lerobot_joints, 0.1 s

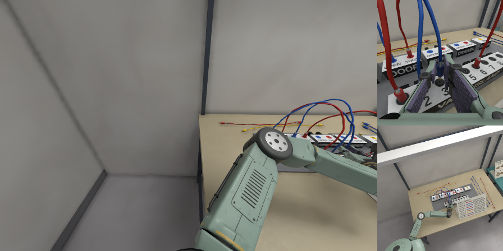R joints 30 102 108 80 153 75 -102, 664 -662 106, 86 -45 -25, -46 -89 0, 14. Torso joints 618. Base. Camera 244 3 516, 82 2 -57, 3 -100 0
{"j1.pos": 29.9, "j2.pos": 102.1, "j3.pos": 107.8, "j4.pos": 79.8, "j5.pos": 153.0, "j6.pos": 75.2, "j7.pos": -101.8, "grip.pos": 11, "t1.pos": 618.4, "forward.pos": 0.0, "left.pos": 0.0, "turn_left.pos": 0.0}

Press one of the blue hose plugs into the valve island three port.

{"j1.pos": 30.2, "j2.pos": 102.2, "j3.pos": 109.1, "j4.pos": 79.9, "j5.pos": 153.6, "j6.pos": 75.1, "j7.pos": -103.4, "grip.pos": 0, "t1.pos": 619.1, "forward.pos": 0.0, "left.pos": 0.0, "turn_left.pos": 0.0}
